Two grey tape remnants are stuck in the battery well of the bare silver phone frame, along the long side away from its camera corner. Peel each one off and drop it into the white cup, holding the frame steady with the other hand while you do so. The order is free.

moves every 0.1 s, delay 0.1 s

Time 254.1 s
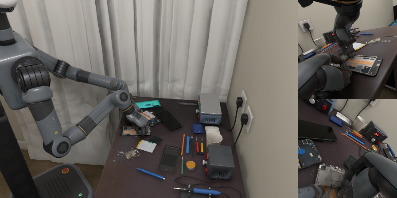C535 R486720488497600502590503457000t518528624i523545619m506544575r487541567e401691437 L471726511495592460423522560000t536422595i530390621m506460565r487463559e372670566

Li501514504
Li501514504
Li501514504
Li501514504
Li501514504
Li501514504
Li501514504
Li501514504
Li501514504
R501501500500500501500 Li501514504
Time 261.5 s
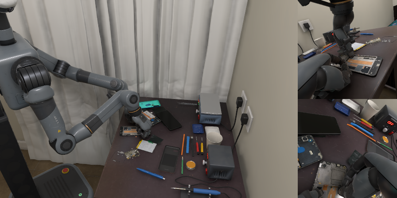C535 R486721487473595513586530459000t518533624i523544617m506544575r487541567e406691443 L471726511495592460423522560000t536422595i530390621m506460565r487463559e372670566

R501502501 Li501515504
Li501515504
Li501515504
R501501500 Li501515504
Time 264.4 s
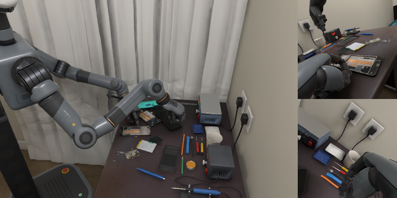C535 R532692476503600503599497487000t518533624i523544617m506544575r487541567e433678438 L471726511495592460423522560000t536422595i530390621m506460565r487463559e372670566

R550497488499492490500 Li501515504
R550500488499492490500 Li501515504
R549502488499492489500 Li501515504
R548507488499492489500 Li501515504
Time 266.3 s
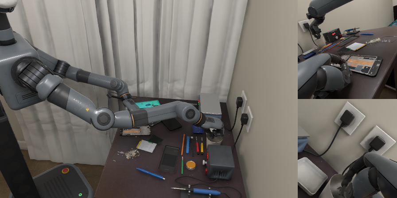C535 R573705465526597502596474506000t518533624i523544617m506544575r487541567e450663446 L471726511495592460423522560000t536422595i530390621m506460565r487463559e372670566

Li501514504
Li501514504
Li501514504
Rt500497499i500502501 Li501514504
Rt500499499 Li501514504
Rt500499499i500503501 Li501514504
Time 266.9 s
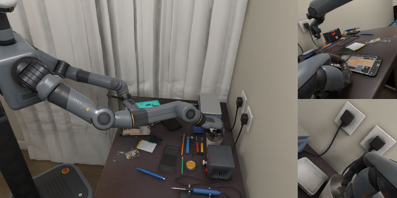C535 R573705465526597502596474506000t518531624i523546618m506544575r487541567e450663446 L471726511495592460423522560000t536422595i530390621m506460565r487463559e372670566

Rt499496500i500501501 Li501514504
Rt499494501 Li501514504
Rt499494500 Li501514504
Rt500497500i500501500 Li501514504
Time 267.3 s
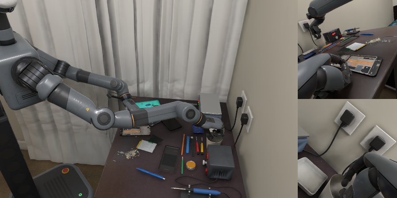C535 R573705465526597502596474506002t517527624i524547619m506544575r487541567e450663446 L471726511495592460423522560000t536422595i530390621m506460565r487463559e372670566

Ri500501501 Li501514504
Li501514504
Li501514504
Rt500501500i500501501 Li501514504
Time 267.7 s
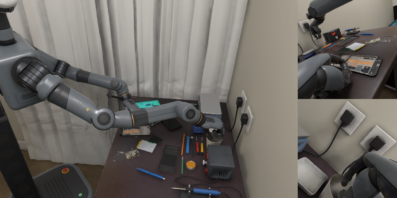C535 R573705465526597502596474506004t517526624i524548620m506544575r487541567e450663446 L471726511495592460423522560000t536422595i530390621m506460565r487463559e372670566

Li501514504
Ri500501501 Li501514504
Ri500501501 Li501514504
Ri500501501 Li501514504
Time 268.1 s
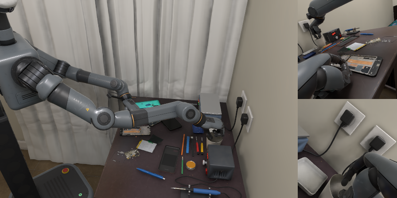C535 R573705465526597502596474506003t518526624i524549621m506544575r487541567e450663446 L471726511495592460423522560000t536422595i530390621m506460565r487463559e372670566

Ri500502501 Li501514504
Ri500502501 Li501514504
Li501514504
Li501514504
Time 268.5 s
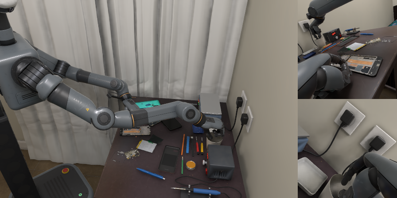C535 R573705465526597502596474506004t518527624i524551623m506544575r487541567e450663446 L471726511495592460423522560000t536422595i530390621m506460565r487463559e372670566

Ri500501501 Li501514504
Li501514504
Li501514504
Li501514504
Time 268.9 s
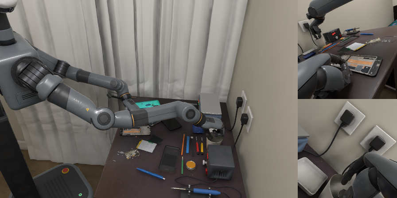C535 R573705465526597502596474506005t518527624i524552624m506544575r487541567e450663446 L471726511495592460423522560000t536422595i530390621m506460565r487463559e372670566

Li501514504
Li501514504
Li501514504
Li501514504
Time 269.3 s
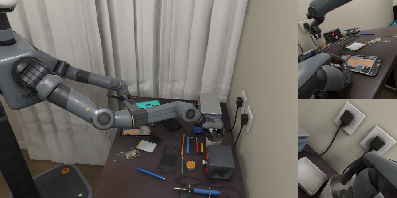C535 R573705465526597502596474506005t518527624i524552624m506544575r487541567e450663446 L471726511495592460423522560000t536422595i530390621m506460565r487463559e372670566

Li501514504
Li501514504
Li501514504
Li501514504
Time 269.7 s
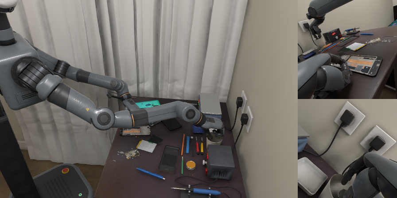C535 R573705465526597502596474506005t518527624i524552624m506544575r487541567e450663446 L471726511495592460423522560000t536422595i530390621m506460565r487463559e372670566

Li501514504
Li501513504
Li501513504
Li501513504
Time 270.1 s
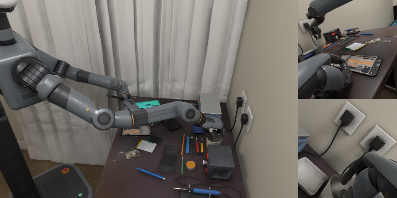C535 R573705465526597502596474506005t518527624i524552624m506544575r487541567e450663446 L471726511495592460423522560000t536422595i530390621m506460565r487463559e372670566

Li501514504
R501502500 Li501514504
Rt499505500i500506501 Li501514504
R501494501t499499500i501515501 L498506501i501514504
R501483501t500493500i502519501 L498501501i501514504
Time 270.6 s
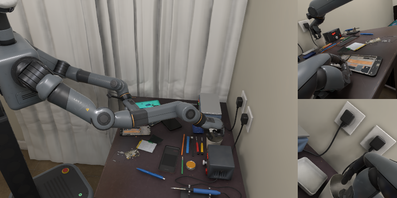C535 R573704466526597502596474506006t517529624i524558624m506544575r487541567e450663446 L471726511494592461423521560000t536422595i530390621m506460565r487463559e372670566

R495474500t500489500i502517501 L499492500i501514504
R486468499 L499483500i501512504
R475468498e486509474 L498476499i501509502
R465472497 L498474498i502494499
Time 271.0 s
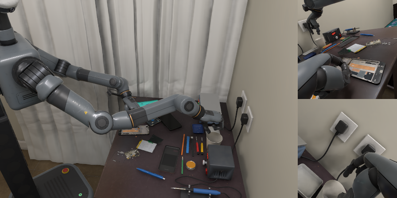C535 R568692465526597502596474506024t517519624i526575625m506544575r487541567e447665439 L471719511492592463423518561000t536422595i528404625m506460565r487463559e372669569

R457481497 L498477497i502488496
R454487497 L497481497i501487496
R457493498 L497486497
R464497498 L498491498
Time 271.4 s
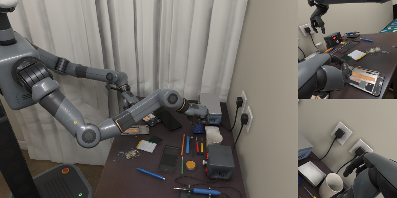C535 R549685464526596502596473506025t517518624i526575625m506544575r487541567e435673428 L470711510492593463423517561000t536422595i529391621m506460565r487463559e371668572

R477499499 L499496499
hold
R499501500
hold
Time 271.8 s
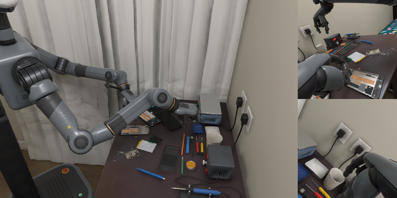C535 R543685464526597502596474506025t517518624i526575625m506544575r487541567e431674426 L470710510492593463423517561000t536422595i529391621m506460565r487463559e371668572

hold
hold
hold
R499499500
R498498500
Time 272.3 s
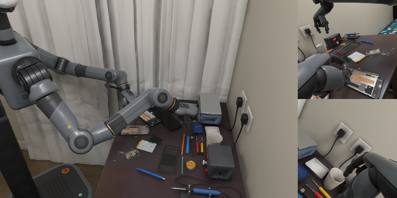C535 R543685464526597502596474506025t517518624i526575625m506544575r487541567e431674425 L469710510492593463423517561000t536422595i529391621m506460565r487463559e371668572

hold
hold
hold
hold
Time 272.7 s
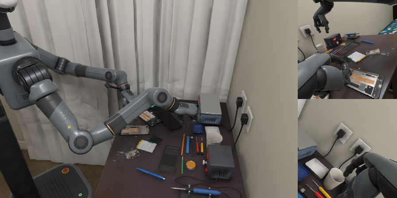C535 R543684464526597502596474506025t517518624i526575625m506544575r487541567e431674425 L469710510492593463423517561000t536422595i529391621m506460565r487463559e371668572

hold
hold
hold
hold
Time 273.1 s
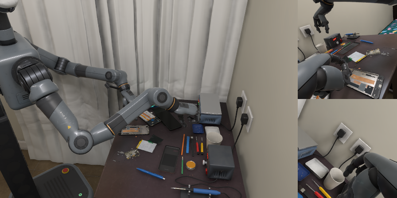C535 R543684464526597502596474506025t517518624i526575625m506544575r487541567e431674425 L469710510492593463423517561000t536422595i529391621m506460565r487463559e371668572

hold
hold
hold
hold
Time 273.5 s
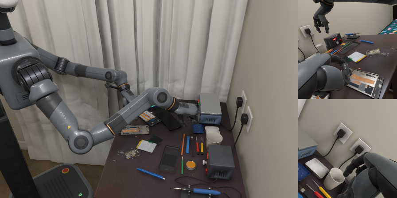C535 R543684464526597502596474506025t517518624i526575625m506544575r487541567e431674425 L469710510492593463423517561000t536422595i529391621m506460565r487463559e371668572

done
